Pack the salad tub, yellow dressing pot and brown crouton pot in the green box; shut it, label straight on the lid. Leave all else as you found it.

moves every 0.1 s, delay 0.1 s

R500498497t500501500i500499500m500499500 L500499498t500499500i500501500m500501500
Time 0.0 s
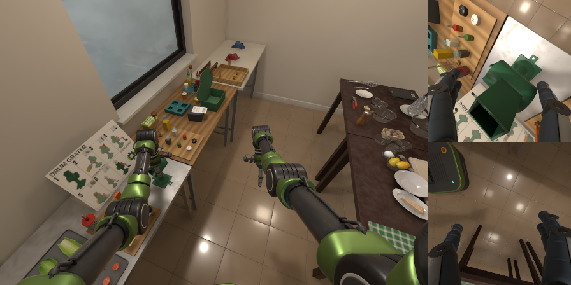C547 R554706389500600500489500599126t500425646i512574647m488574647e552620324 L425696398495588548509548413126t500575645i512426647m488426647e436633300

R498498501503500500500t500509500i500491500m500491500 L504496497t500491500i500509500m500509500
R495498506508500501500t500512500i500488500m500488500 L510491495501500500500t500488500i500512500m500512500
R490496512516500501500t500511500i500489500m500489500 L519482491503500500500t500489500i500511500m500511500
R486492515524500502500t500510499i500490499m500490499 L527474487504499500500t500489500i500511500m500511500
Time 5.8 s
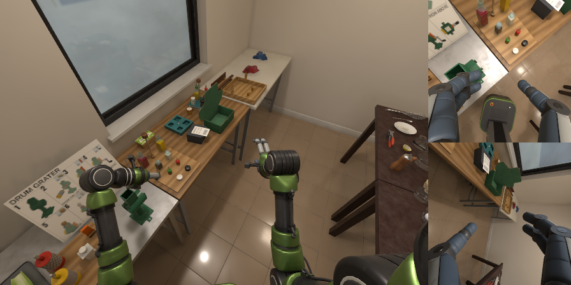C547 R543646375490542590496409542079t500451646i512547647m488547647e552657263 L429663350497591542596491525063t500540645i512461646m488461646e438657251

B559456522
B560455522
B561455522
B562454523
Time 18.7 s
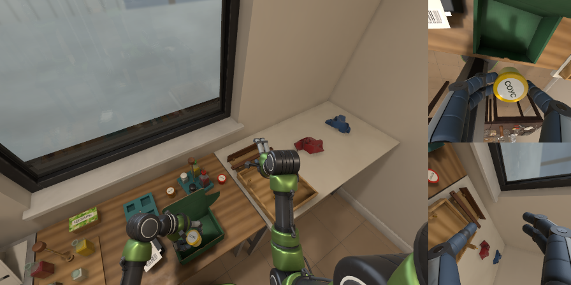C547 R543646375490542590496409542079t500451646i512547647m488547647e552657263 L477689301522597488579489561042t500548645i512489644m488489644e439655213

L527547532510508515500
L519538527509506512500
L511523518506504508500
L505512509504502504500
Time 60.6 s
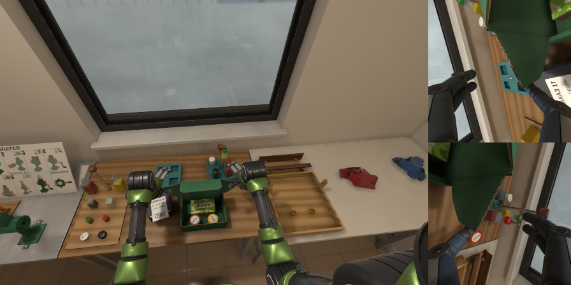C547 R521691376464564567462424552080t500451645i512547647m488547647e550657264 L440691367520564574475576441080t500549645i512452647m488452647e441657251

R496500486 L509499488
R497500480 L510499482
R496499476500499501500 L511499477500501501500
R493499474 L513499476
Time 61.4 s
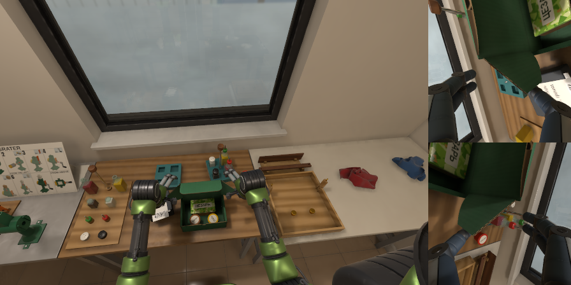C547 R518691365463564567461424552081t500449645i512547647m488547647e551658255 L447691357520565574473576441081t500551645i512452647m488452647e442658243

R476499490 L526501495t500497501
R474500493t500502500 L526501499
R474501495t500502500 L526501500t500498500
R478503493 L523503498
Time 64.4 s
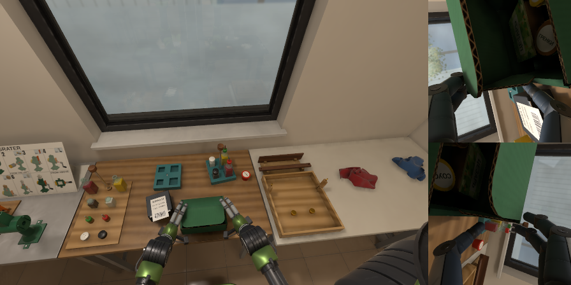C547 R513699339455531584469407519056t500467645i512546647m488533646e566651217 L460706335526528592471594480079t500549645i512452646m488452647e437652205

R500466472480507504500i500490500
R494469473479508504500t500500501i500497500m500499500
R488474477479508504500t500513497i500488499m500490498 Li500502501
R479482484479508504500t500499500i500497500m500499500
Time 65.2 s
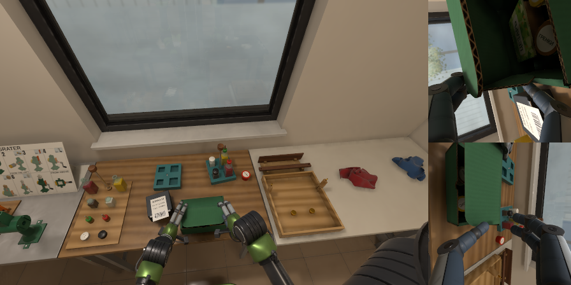C547 R506686328464560571482421558039t500472645i512530646m488526646e567654226 L460706335526528592471594480080t500549645i512452647m488452647e437652205

R460505503484506503500 Lt500501501
R465507503485505503500
R471509503487504502500
R481512503488502501500 Li500503500
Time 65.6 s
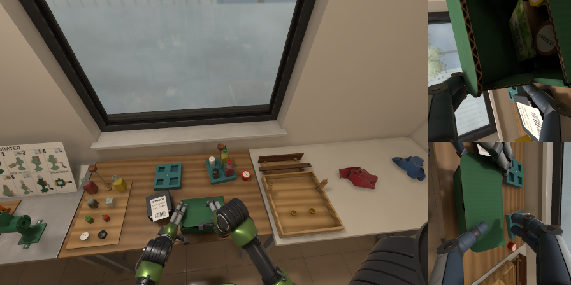C547 R493688328467572561489433574039t500471646i512528646m488527646e559657242 L460706335526528592471594480080t500549646i512452647m488452647e437652205

R489515503490501500500
R496518502491501500500
R499518502493500500500
R500517501495500500500 Lt500502499
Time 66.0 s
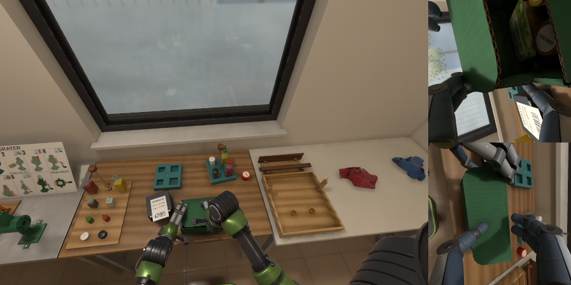C547 R489692329468578554491441580038t500472645i512528646m488527646e556658246 L460706335526528592471593480079t500549646i512452646m488452647e437652205

R500513501496500499500
Li500499500
R500505501499500500500
Li500498500
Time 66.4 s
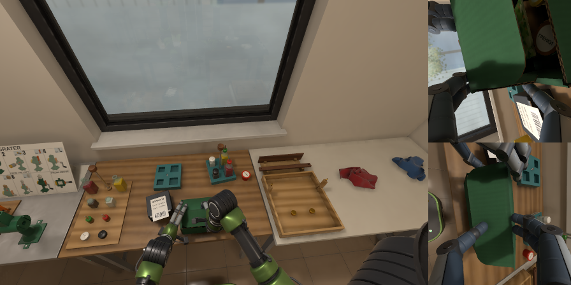C547 R489697329468581549491445583040t500471646i512528646m488529647e554658248 L460706335526528592471594480078t500549645i512454647m488452647e437652205

Rt500501500
Rm500498500
Lt500502500
R501503500 Lt500492500i500509500m500508500
R500506500502500500500m500497500 Lt500488500i500512500m500512500
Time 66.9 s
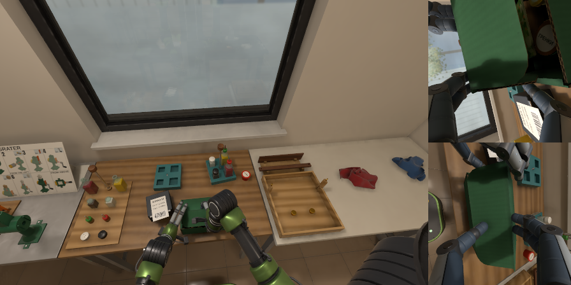C547 R489697329468581549491445583040t500471646i512528646m488529647e554658248 L460706335526528592471594480079t500549645i512452647m488452647e437652205

R500512501506500500500i500499501 L497498499t500488500i500512500m500512500
R500517500511500501500 L491494499500499500500t500488500i500512500m500512500
R500521498516500502500m500497500 L485492497500496499500t500488500i500512500m500512500
R501523494520500502500i500499500m500497500 L481491496500492498500t500488500i500512500m500512500
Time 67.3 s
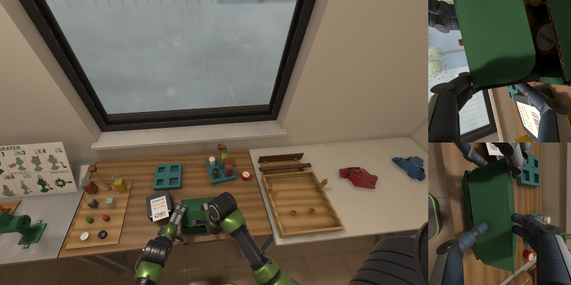C547 R489700330468578553491442581040t500471646i512528647m488528647e556658246 L459706335526528592471594480054t500536645i512465647m488465647e437652204

R502522491519500502500t500501500 L481495494499487496500t500495500i500504500m500504500
R502520488514500502500i500500499 L484501494499482495500t500496499i500503499m500504499
R502516488504500501500m500497499 L486508493499478494500t500497500i500503500m500504500
R502512489493500500500 L487514492499477493500t500498500i500502500m500503500
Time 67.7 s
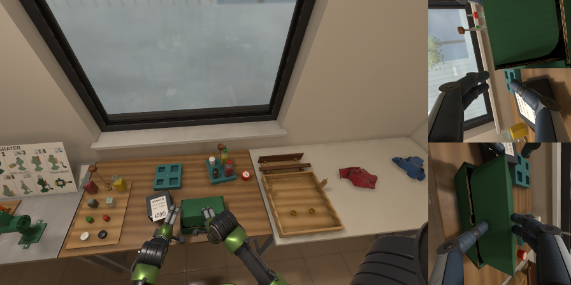C547 R489707328467566567492427568039t500471646i512528647m488528647e563657238 L453704334516528595477594476034t500526645i512475646m488474647e438651203

R502512489486500499500 L485518491499476492500t500494499i500505499m500505499
R501514489485500498500m500495499 L481522489499476492500t500499500i500501500m500501500
R501518489489500499500t500499500 L478526487498476492500t500496499i500503499m500504499
R501519490 L474529485498476492500t500500501i500501501m500501501
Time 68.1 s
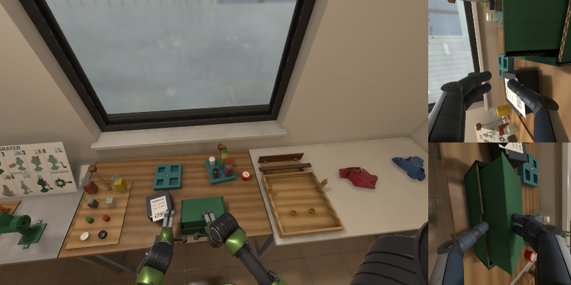C547 R489711325467572561492434575039t500472646i512528646m488529647e562657238 L448709331494529596491595471026t500521645i512478646m488479646e434651203

R501518492m500494498 L474529485498478493500t500498500i500501500m500502500
R501516494500500500500m500493498 L476527486499481494500t500501501i500501501m500499501
R501514496502500500500 L483520490499486496500m500499500
R501513497 L490512494
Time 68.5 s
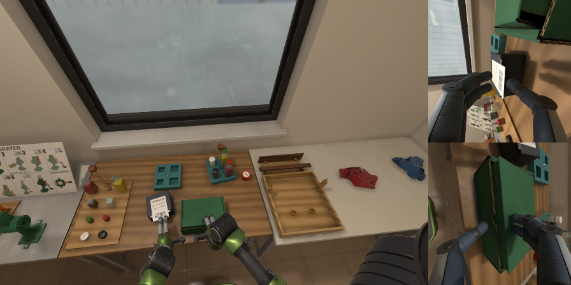C547 R490717322467575557492438578039t500471646i512528646m488528646e562657239 L440718327473532591506595469024t500521645i512479646m488480647e434651204

R500512498502500500500
R500510499
R500507499
Rm500495500
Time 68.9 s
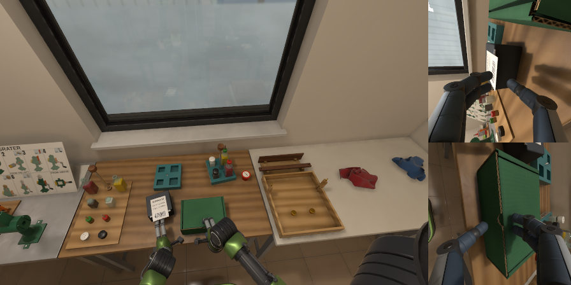C547 R490721322468574559492436576039t500471646i512528646m488528646e563657238 L437721325467533589511594469025t500521646i512480647m488479647e434651205

hold
hold
hold
hold
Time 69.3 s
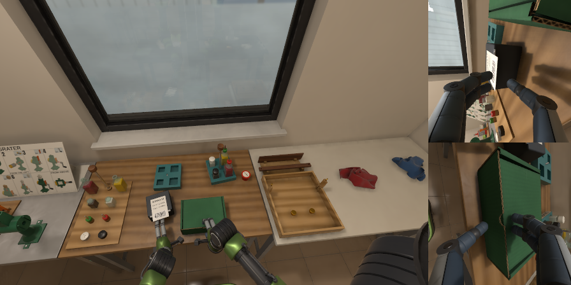C547 R490721322468574559492435576039t500471646i512528646m488527647e563657238 L437721325467533589511594469025t500521646i512480647m488479647e434651205

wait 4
R500494500 L500500504
R501485500499499501500 L498500508501500499500
R503474501498496504500 L497500513
R506467505496493508500m500502500 L495500515
R511469514494488514500m500504500 L495499516
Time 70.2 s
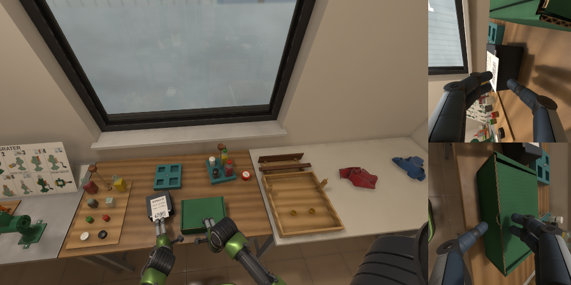C547 R490718322466574558491436576037t500471646i512528646m488523646e563657238 L436721327468533589511595469025t500521646i512480647m488479647e435652206

R517474527492484518500 L495499515
R521481543493481520500 L496500513
R524486555494481520500 L497500510
R526490564496482518500 L498500507
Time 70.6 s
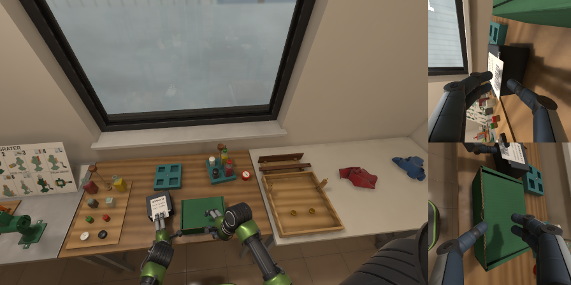C547 R494709330443570543489441580039t500471646i512528646m488527646e555658243 L435721333468532589511595470025t500521646i512480647m488479647e438654210

R526492566497484516500
R523494558498487513500
R518496545499491509500
R512497527499495505500
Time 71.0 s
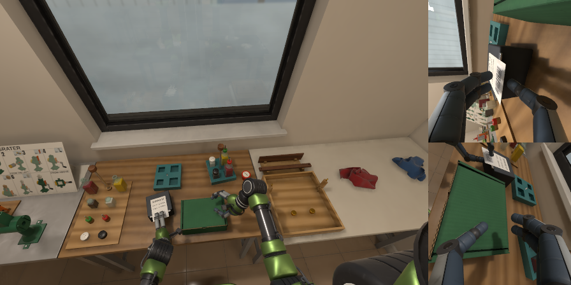C547 R501707348426560530486442580039t500471646i512528646m488527646e551658259 L434721334468533589511595470025t500521646i512480647m488479647e438654210

R506498513
hold
hold
hold
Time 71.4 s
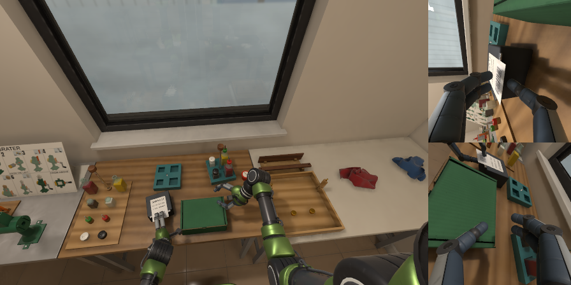C547 R503706355422557526485442580039t500471646i512528646m488527646e551656268 L434721333468532589511595470025t500521646i512480647m488479647e438654210

hold
hold
Lt500495500i500505500m500504500
Li500506500m500505500
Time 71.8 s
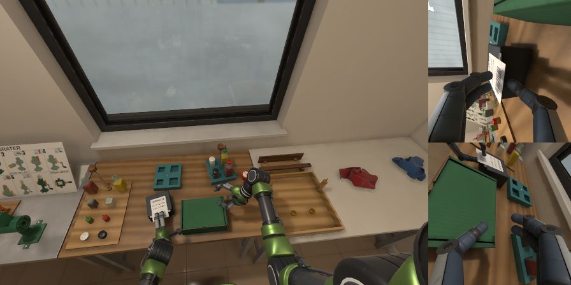C547 R504706355422557527485442580039t500471646i512528646m488527646e551656268 L434721334468532589511595470024t500521646i512480647m488479647e438654210

Lt500495500i500506500m500505500
Lt500495500i500506500m500505500
Lt500495500i500506500m500505500
Lt500495500i500506500m500505500
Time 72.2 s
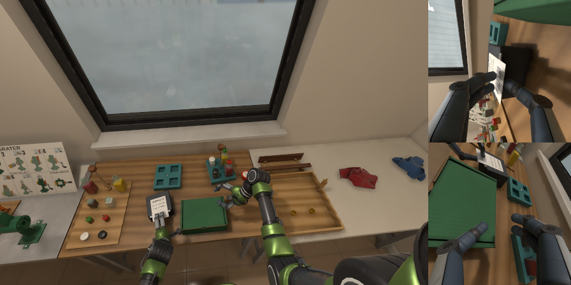C547 R504706355423557527485442580039t500471646i512528646m488527646e551656268 L434721334468532589511595470011t500515646i512487647m488485647e438654210

Lt500495500i500506500m500505500
Lt500495500i500506500m500505500
L500499499t500495500m500505500
L500497499t500495500i500502499m500505500
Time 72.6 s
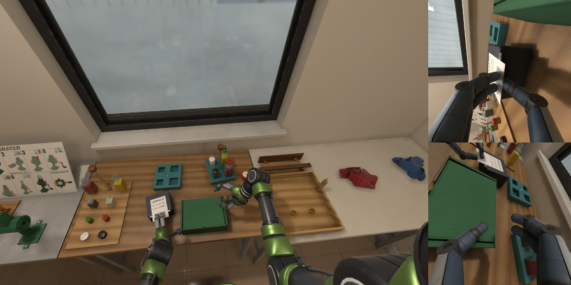C547 R503706355423557527485442580039t500471646i512528646m488527646e551656268 L434721333468532589511595470000t500509646i512492648m488492647e438654210

L500494500t500497498i500504498m500502499
L499490501501500500500t500494497i500507497m500503498
L499485502502500501500
L499478502503500501500i500508497m500504498
